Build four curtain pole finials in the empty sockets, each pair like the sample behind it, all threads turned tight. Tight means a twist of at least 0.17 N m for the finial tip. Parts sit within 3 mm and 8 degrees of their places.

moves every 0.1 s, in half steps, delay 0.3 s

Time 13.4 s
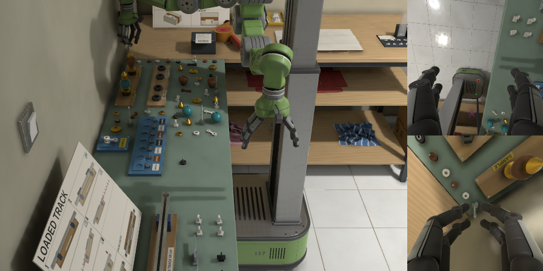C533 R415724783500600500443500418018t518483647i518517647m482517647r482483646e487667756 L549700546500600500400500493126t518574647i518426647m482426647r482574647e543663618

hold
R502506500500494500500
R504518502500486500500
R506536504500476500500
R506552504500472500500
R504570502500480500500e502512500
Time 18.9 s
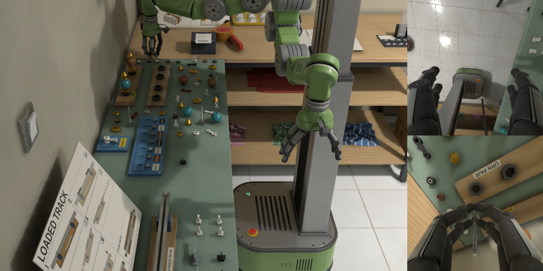C533 R443731767500600500458500409000t518492646i518505646m482511648r482487648e515668740 L576700530500600500400500493126t518574647i518426647m482426647r482574647e570663602

hold
hold
R502498500500506500500
R496502500500510500500
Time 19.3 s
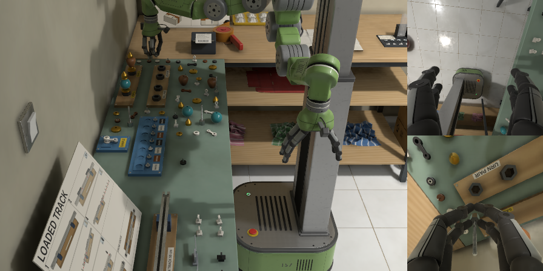C533 R442731767500600500458500409000t518492646i518505646m482511648r482487648e515668740 L576700530500600500400500493126t518574647i518426647m482426647r482574647e570663602

R492504502500512500500
R494504502500512500500
hold
R502500500
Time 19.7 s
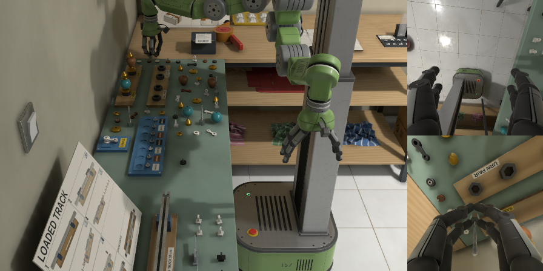C533 R442732767500600500454500411000t518492646i518505646m482511648r482487648e514668741 L576700530500600500400500493126t518574647i518426647m482426647r482574647e570663602

hold
hold
hold
R516502492
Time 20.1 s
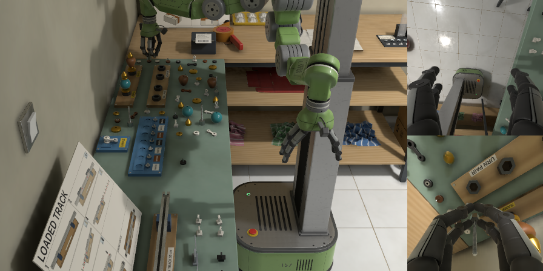C533 R441732768500600500450500414000t518492646i518505646m482511648r482487648e513668741 L576700530500600500400500493126t518574647i518426647m482426647r482574647e570663602

R532504482
R548508474
R554508472
R554510470
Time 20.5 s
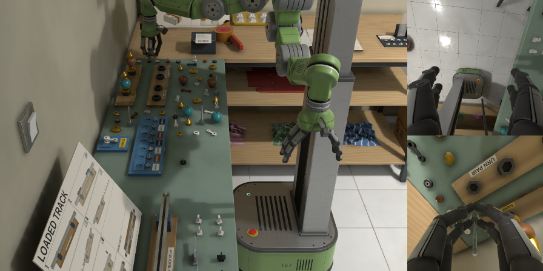C533 R443733766500600500450500414000t518492646i518505646m482511648r482487648e516670739 L576700530500600500400500493126t518574647i518426647m482426647r482574647e570663602

R544512476
R526518486
R510524494
R502522498
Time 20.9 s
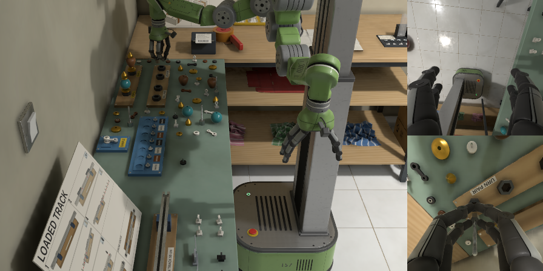C533 R453735761500600500450500414000t518492646i518505646m482511648r482487648e527677735 L576700530500600500400500493126t518574647i518426647m482426647r482574647e570663602

R500516502
R502510502
hold
hold
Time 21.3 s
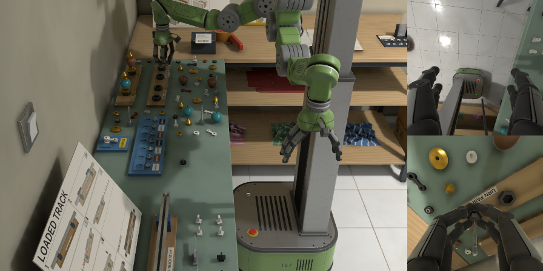C533 R455739759500600500450500413000t518492646i518505646m482511648r482487648e528678734 L576700530500600500400500493126t518574647i518426647m482426647r482574647e570663602

hold
hold
Rt500501500i500499499m500494498r500507498
Rt500499500i500503499m500498498r500504498
Rt500497501i500505501m500500499r500503499
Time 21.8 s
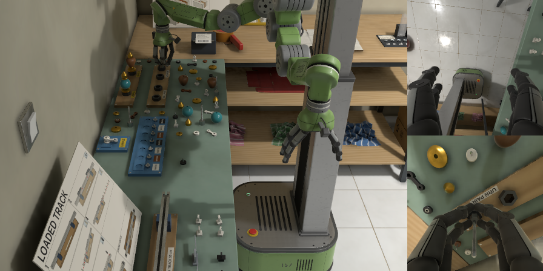C533 R455739760500600500450500414000t518492646i518506646m482511648r482486648e528678734 L576700530500600500400500493126t518574647i518426647m482426647r482574647e570663602

Ri500505501
hold
R504504498t500499500i500502500r500503499
R504510498
R504516498r500504499
R504522500
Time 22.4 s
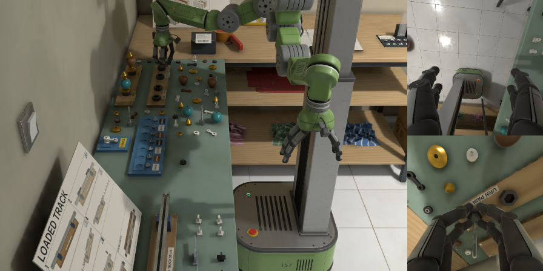C533 R455739760500600500450500414005t518489647i518510647m482512647r482487647e528678734 L576700530500600500400500493126t518574647i518426647m482426647r482574647e570663602

R504526498r500505499
R504528498
R504526498r500506499
R504530500r500507499
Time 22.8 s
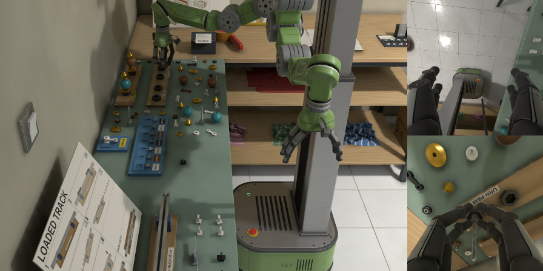C533 R455741760499600501450500414006t518489647i518511647m482511646r482487647e528679734 L576701530500600500400500493126t518574647i518426647m482426647r482574647e570663602

R504532500
R504538500r500508499
R502542500
R502544498
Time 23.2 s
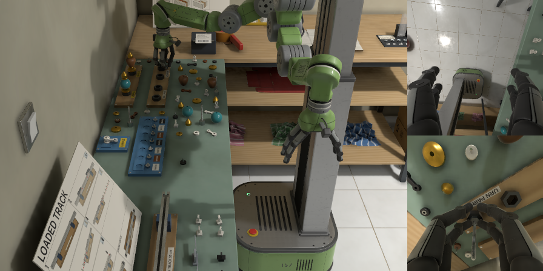C533 R455742760498600501449500414006t518489647i518511647m482512646r482487646e528679734 L577701529500600500400500493126t518574647i518426647m482426647r482574647e570663602

Rm500498501r500508500
R502542500r500509500
R502542500m500497501
R502538500t500496500i500504500m500501501r500505500
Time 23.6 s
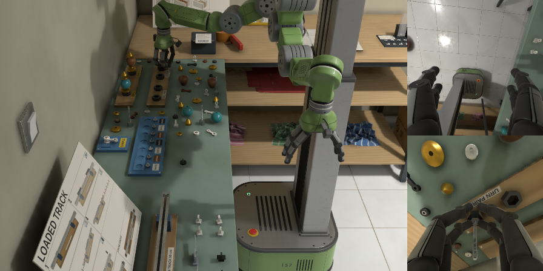C533 R455742760497600502449500414006t518489647i518511647m482512646r482487646e528680734 L577701529499600500400499493126t518574647i518426647m482426647r482574647e570663602

R502514500m500502501
R502492500r500504500
R500488498m500502501r500503500
hold
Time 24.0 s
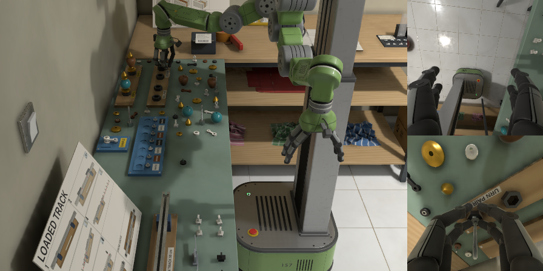C533 R455742760498600502449500414011t518486647i518513647m482513646r482488646e529680734 L577701529500600500400500493126t518574647i518426647m482426647r482574647e570663602

R504492496m500501500r500502499
Rr500499500
R504494500t500498500i500502500m500502500r500496500
R502482502m500502500r500495499
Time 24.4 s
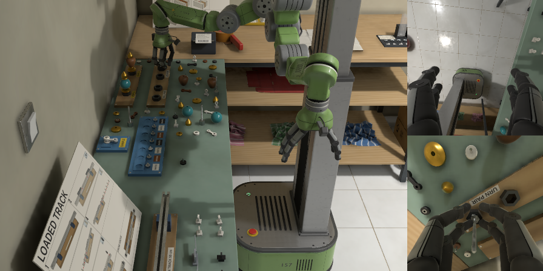C533 R455741760500600500450500414014t518485647i518515647m482514647r482489647e528679734 L576700530500600500400500493126t518574647i518426647m482426647r482574647e570663602

R500460502
R502432500500498500500r500497500
R504414492500494500500
R514424470500480500500
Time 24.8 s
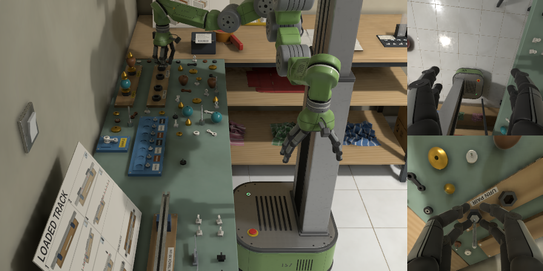C533 R455737759500600500450500414017t518483647i518517647m482516647r482484646e528678734 L576700530500600500400500493126t518574647i518426647m482426647r482574647e570663602

R524448448500464500500
R539478424500448498500
R549494408500436498500
R557502404498428498500
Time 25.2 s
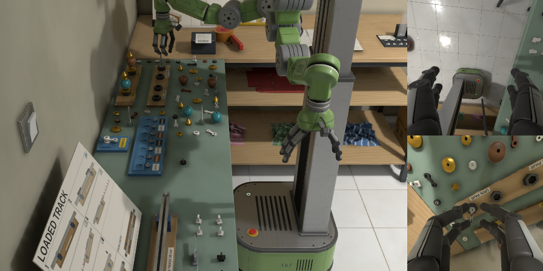C533 R458722754499600500462500407018t518483647i518517647m482517647r482483647e531674732 L576700530500600500400500493126t518574647i518426647m482426647r482574647e570663602

R563504408498426500500
R567506415498426500500
R571506421500428498500
R573504427500428498500
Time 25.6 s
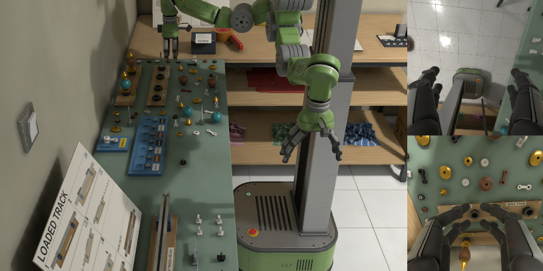C533 R468721735499600500510500401018t518483647i518517647m482517647r482483647e543675724 L576700530500600500400500493126t518574647i518426647m482426647r482574647e570663602

R575504431498428498500
R578504439498426498500
R580504445498426498500
R582506451498428500500e578482509 Le500502500
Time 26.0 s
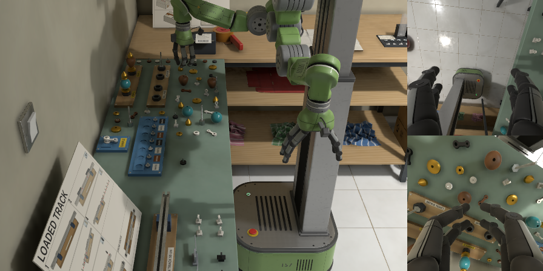C533 R483722719500600500558501419018t518483647i518517647m482517647r482483647e559676720 L576700530500600500400500493126t518574647i518426647m482426647r482574647e570663602

R582506457498428500500e574492513
R582506465500430498500e568504519
R576504473500436498500
R560502482498448498500
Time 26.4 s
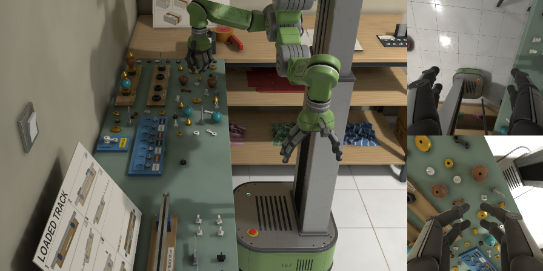C533 R500723708499600500592501460018t518483647i518517647m482517647r482483647e575673721 L576700530500600500400500493126t518574647i518426647m482426647r482574647e570663602

R542502490498464498500
R522502494500482498500
R508502498500494500500
hold
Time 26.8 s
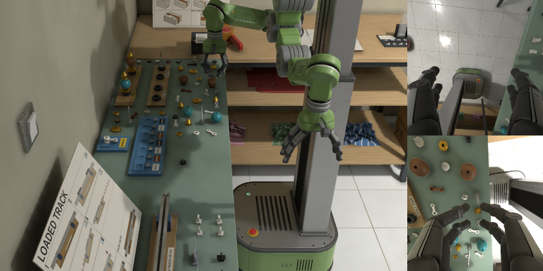C533 R513724703500600500600500497018t518483647i518517647m482517647r482483647e585673725 L576700530500600500400500493126t518574647i518426647m482426647r482574647e570664602

hold
hold
hold
R498500502
R498502502
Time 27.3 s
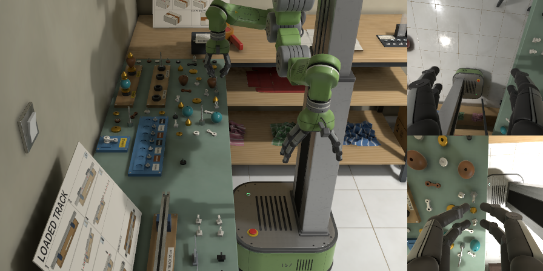C533 R514724703500600500600500500018t518483647i518517647m482517647r482483647e586673726 L576700530500600500400500493126t518574647i518426647m482426647r482574647e570664602

hold
hold
Re492530496
Re492530496
hold
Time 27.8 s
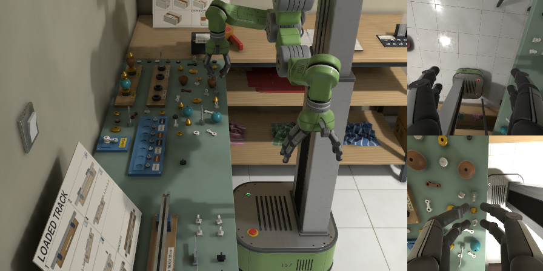C533 R514724703500600500600500500018t518483647i518517647m482517647r482483647e586673726 L576700530500600500400500493126t518574647i518426647m482426647r482574647e570664602

hold
R498514502
R498532504
R498554504
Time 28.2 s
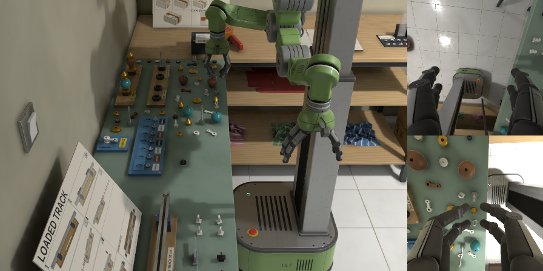C533 R514724703500600500600500500018t518483647i518517647m482517647r482483647e586674726 L576700530500600500400500493126t518574647i518426647m482426647r482574647e570664602

R498568504
R498568502
R500558502
R500544502
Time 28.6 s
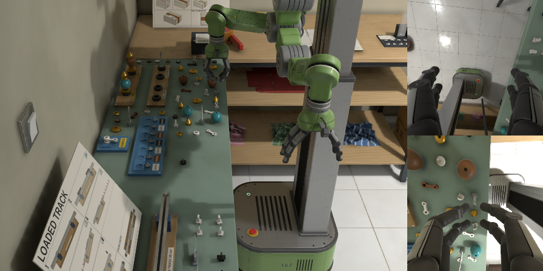C533 R513732703500600500600500500018t518483647i518517647m482517647r482483647e586678726 L576700530500600500400500493126t518574647i518426647m482426647r482574647e570664602

R500530502
R500514500
hold
R500500502
